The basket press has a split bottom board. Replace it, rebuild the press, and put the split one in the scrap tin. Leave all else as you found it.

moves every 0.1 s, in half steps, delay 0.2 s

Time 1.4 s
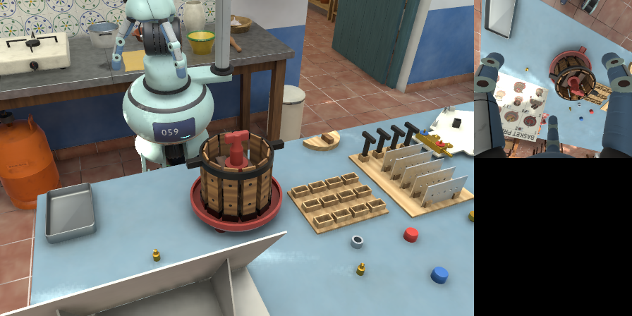C536 R457577438500600500596500528142t500418647i571541647m429541647e443510527

B520491520
B509496509
hold
hold
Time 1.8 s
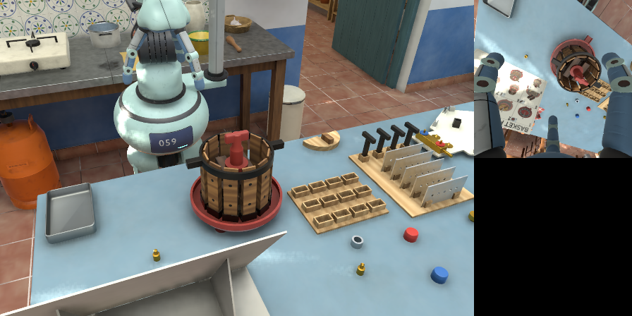C536 R464577426500600501593500536142t500418647i571541647m429541647e443510511

hold
hold
hold
hold
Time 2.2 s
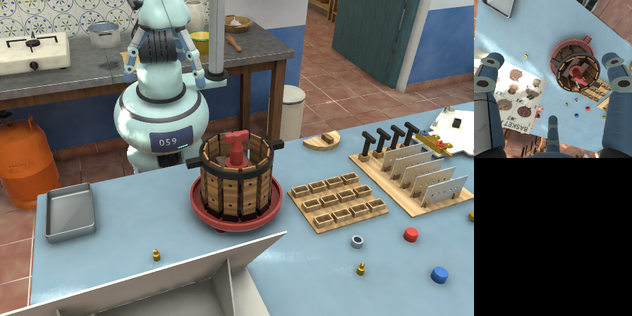C536 R464577427500600500593500536142t500418647i571541647m429541647e443510511

hold
R506506500500524500500t500511500i491495500m509495500
R513512501500550500500t500512500i490494500m510494500
R519518503500572500500t500511500i490495500m510495500
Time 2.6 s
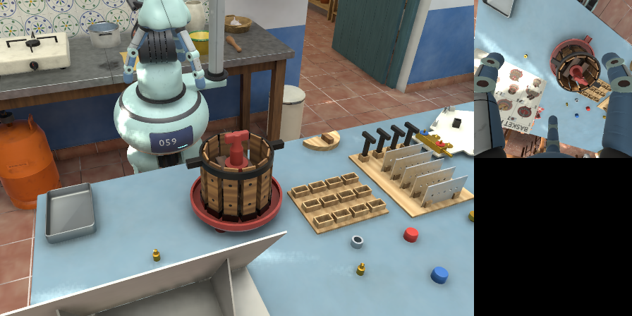C536 R464577427500600500593500536142t500418647i571541647m429541647e443510511

R524520504500584500500t500507499i491495499m509495499
R526520504500590500500t500506500i491495500m509495500
R524522504500592500500t500505500i491494500m509494500
R524522504500592498500t500506500i490494500m510494500
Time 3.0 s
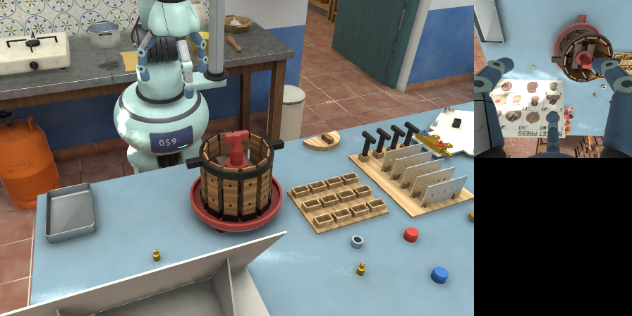C536 R468580428499600500599501488121t500431647i559534647m441534647e444510511

R526522504500592498500t500507500i490494500m510494500
R524522504500592498500t500508500i490495500m510495500
R524522504500592500500t500508500i490494500m510494500
R524520504500594500500t500508500i496498500m504498500
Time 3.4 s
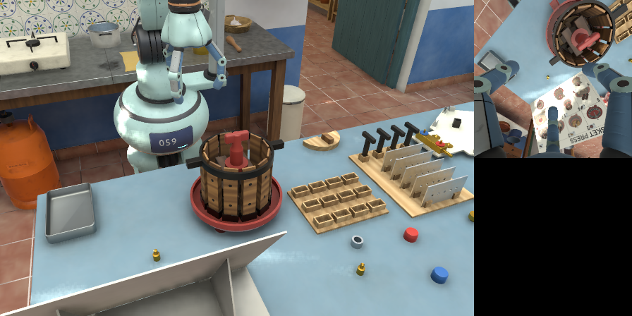C536 R474586429500600500562501421095t500440647i546526647m454526647e445511510

R526520504500590498500t500508500i496497500m504497500
R524522504500592498500t500509500i497498500m503498500
R524522504500592500500t500499500
R526522504500592500500t500508499i486492497m514492497
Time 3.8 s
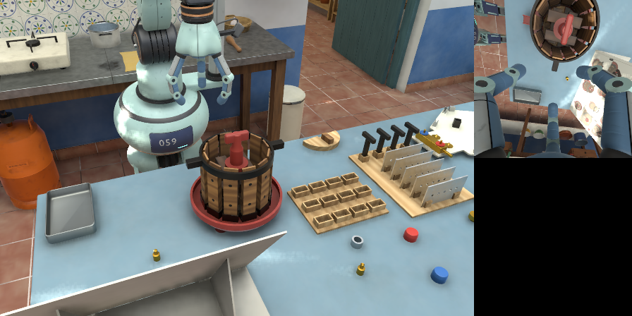C536 R479590429500600500506500400080t500448647i540523647m460523647e447511509

R526522504500592498500t500505500i499500500m501500500
R524522504500592498500t500511499i490494498m510494498
R524522504500592498500t500501500i506504501m494504501
R524522504500592500500
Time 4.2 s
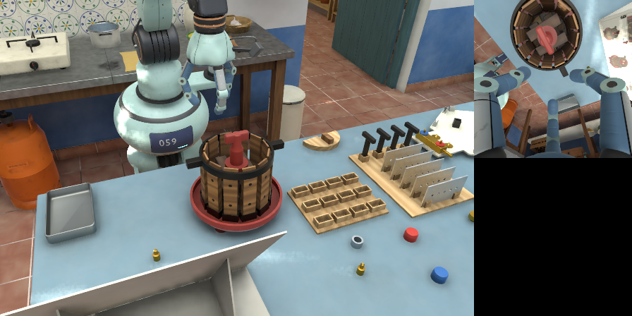C536 R485595430500600500433500425062t500457646i532518646m468518646e448512507

R524520504500590500500
R524520504500590498500
R524520504500590498500
R524522504500592500500
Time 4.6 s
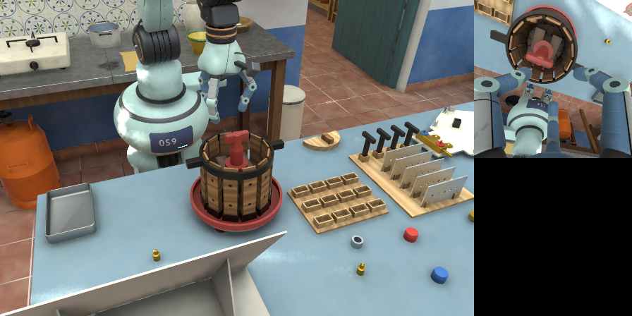C536 R490600431500600500401500485069t500457646i536521647m464521647e450513505

R524522504500588500500
R519518503500574500500
R513512503500554498500
R509506502500530498500
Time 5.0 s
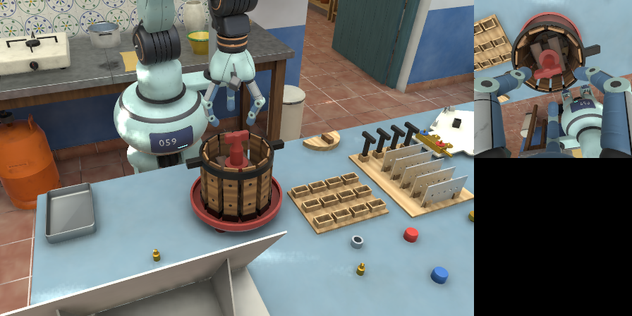C536 R495605432499600500413500550070t500457646i537522647m463522647e453514503

hold
R500500500
hold
R500504500
R504524501
